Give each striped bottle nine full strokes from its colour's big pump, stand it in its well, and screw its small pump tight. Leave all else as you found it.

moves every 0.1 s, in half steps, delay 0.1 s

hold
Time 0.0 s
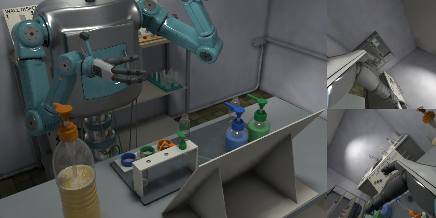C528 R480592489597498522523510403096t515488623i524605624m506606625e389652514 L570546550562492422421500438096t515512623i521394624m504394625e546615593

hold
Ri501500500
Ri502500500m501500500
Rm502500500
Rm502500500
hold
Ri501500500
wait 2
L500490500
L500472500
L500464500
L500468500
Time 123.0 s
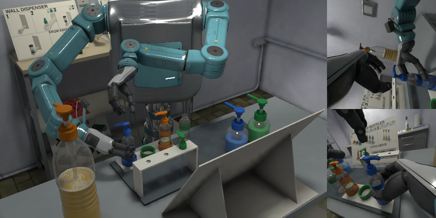C528 R468654475571555545554499416033t515521624i524569625m507569625e391616537 L469624481532578447547536581040t515481624i523426625m506425625e538601526

L500496491518476523500e485476496
L499498489517476521500e488476497
L501496488519478520500e489476496
L502496490519478520500e492476497
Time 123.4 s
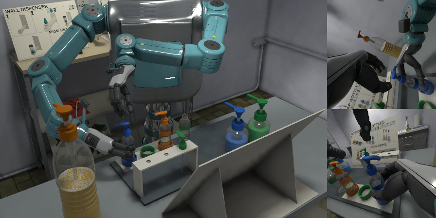C528 R468654475571555545554499416033t515521624i524569625m507569625e391616537 L469624479526589463526530592040t515481624i523426625m506425625e535596525

L502498490519476520500e490476498
L502498490519476520500e493478499
L502498490519476522500e495480498
L502498490519476522500e496478497
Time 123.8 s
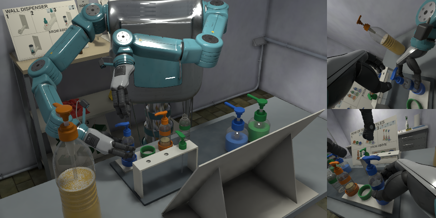C528 R468654475571555545554499416033t515521624i524569625m507569625e392616537 L469623478517597481506519598040t515481624i523426625m506425625e534591525

L502498490517476521500e496478497
L501500493517478521500e499480498
L501504493516480519500e502484499
L502514495511486513500e504488498
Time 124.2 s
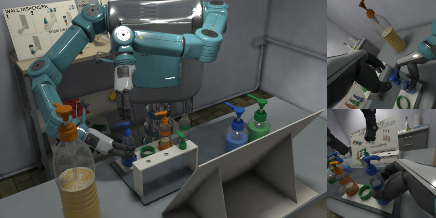C528 R468654475571555545554499416033t515521624i524569625m507569625e391616537 L469623477503600496486504599040t515481624i523426625m506425625e533587525

L501524497504494505500e504492498
L502518499e504496498
hold
L500502500
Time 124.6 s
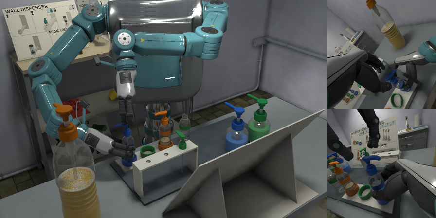C528 R468654475571555545554499416033t515521624i524569625m507569625e391617537 L469627476500600500482500598040t515481624i523426625m506425625e534586524

hold
hold
L499510498
L501522497e503500501
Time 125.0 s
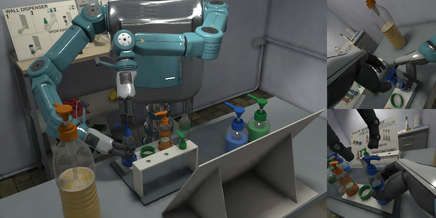C528 R468654475571555545554499416033t515521624i524569625m507569625e391616537 L469627476500600499482501598040t515481624i523426625m506425625e534587524

L501534497e504500500
L502542499e504508500
L500542500
L500532500t500497500i500502500m500503500
